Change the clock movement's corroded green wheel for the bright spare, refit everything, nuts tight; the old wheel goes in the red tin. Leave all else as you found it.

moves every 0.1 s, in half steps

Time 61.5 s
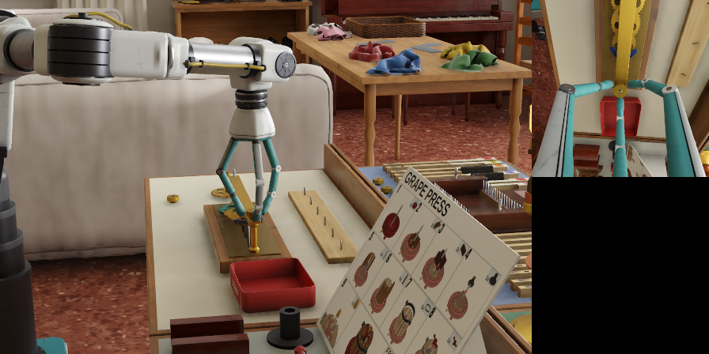C515 R493626653500600500592500462033t500477699i519512700m479512700e428541593

R497496501500650500500
R497496501498650499500
R497498501500652500500
R497498501500652500500e502496501
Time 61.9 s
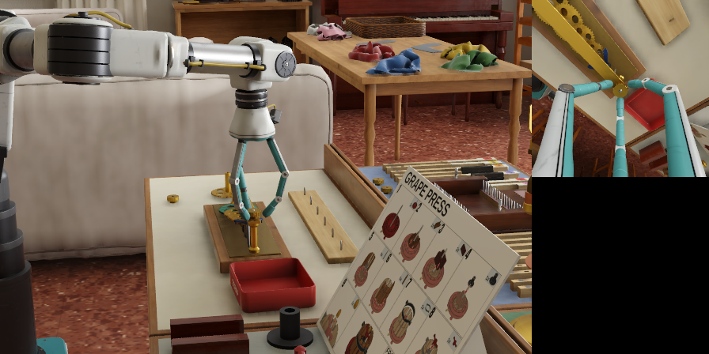C515 R493626653500600500536500407034t500476700i520512700m480511699e428540593

R497498501500652500500
R497496501500650500500
R497496501500650500500
R497498501500650500500
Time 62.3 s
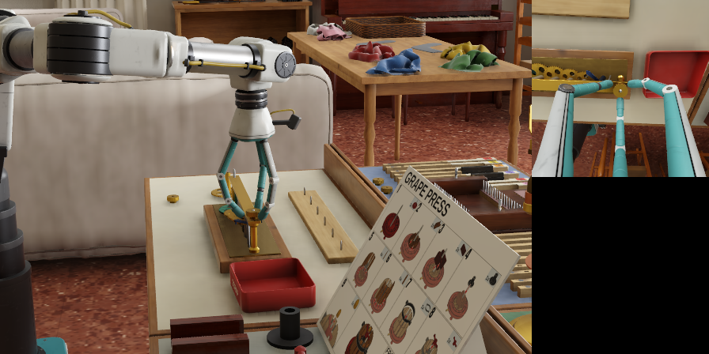C515 R493626653500600501457501410034t500476700i520512700m480511699e428540593

R497498501500652500500e502500501
R497498503500652500500
R497496501500652500500
R497496501500650500500
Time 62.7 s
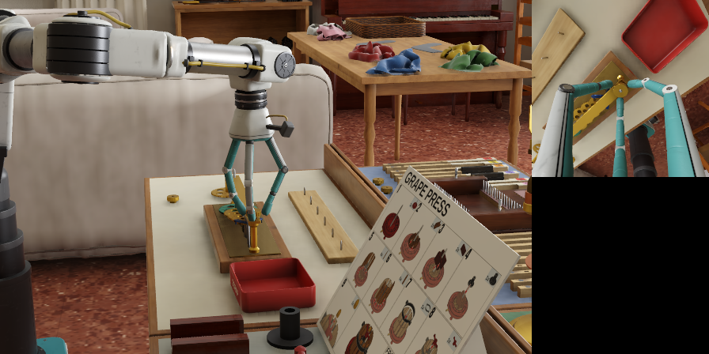C515 R493626653500600501405500470034t500476700i520512700m480511699e428540593

R497496501500650500500e502496501
R497498501499650502500
R497498503499652502500
R497496501500652500500
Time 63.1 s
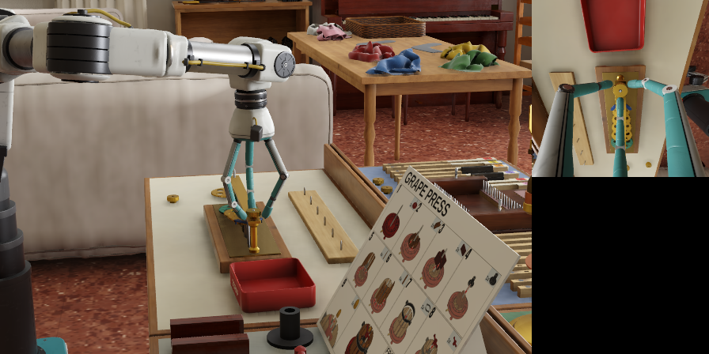C515 R493626653500600501412500548034t500476700i520512700m480511699e428540593

R497498501498652499500e504498501
R497496501498650499500
R497496501500650500500
R497496501500650500500
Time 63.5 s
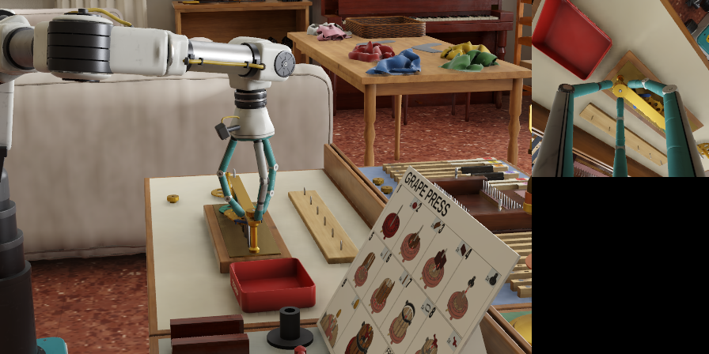C515 R493626653500600500475500597034t500476700i520512700m480511699e428539593

R497498501500652500500e504498501
R497498501500644500500t500503500i497498500m502499500
R499498502500610500500t500505500i495497500m504498500
R497496501500568500500t500505500i495497500m504498500
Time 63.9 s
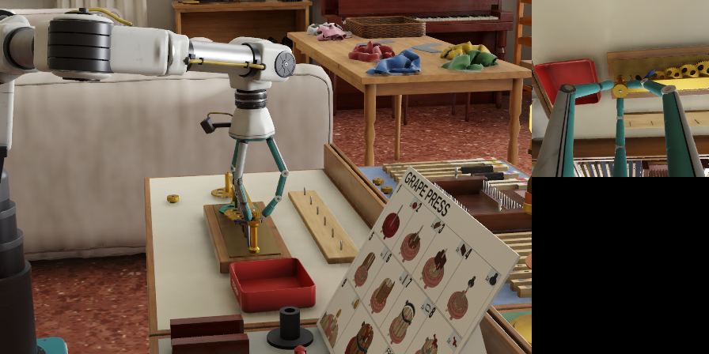C515 R493626653500600500548500587028t500480699i517510700m482510699e428539593

R497496501500530500500t500505500i495497500m504498500
R497496501500500500500t500505500i499500499m504498500
R497498501500452500500t500502499i496498498m502499499
R497498501500408500500t500505497i490495496m507496497e502502501
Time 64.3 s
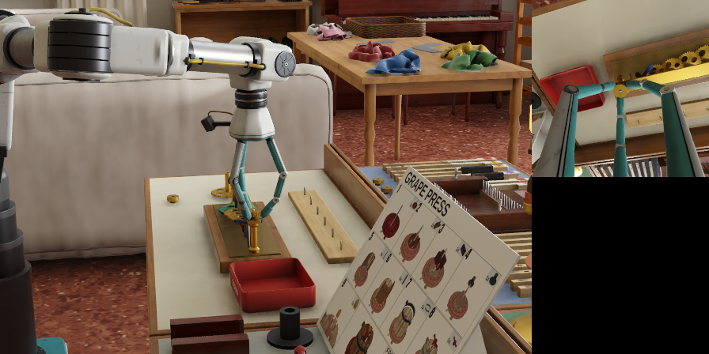C515 R493626653500600500554500584024t500483700i517509700m484509700e428539593

R499498502500374500500t500508497i487493496m510494496
R499496502500356500500i489493497m510495497
R499496502500350500500i490493497m510496497e499498497
R499496502500348500500t500509497i489493496m511496496
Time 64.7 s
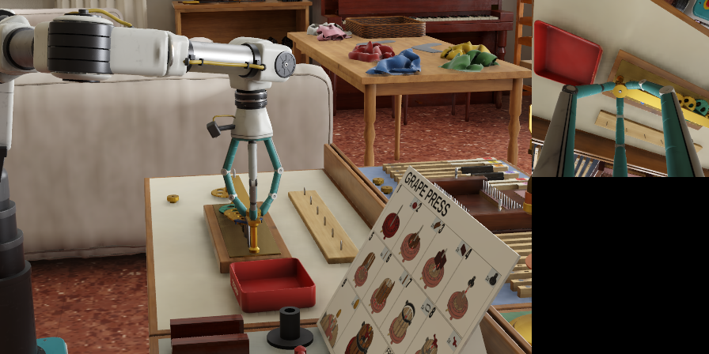C515 R493626653500600500486500599022t500483699i515509700m484508699e428539593

R499496502501348498500t500507498i490493497m510496497
R499496504501346498500t500508498i489492496m511495497
R497496503500346500500t500509497i487492495m512494496
R497496503500346500500t500511497i485491494m513493495e499500497
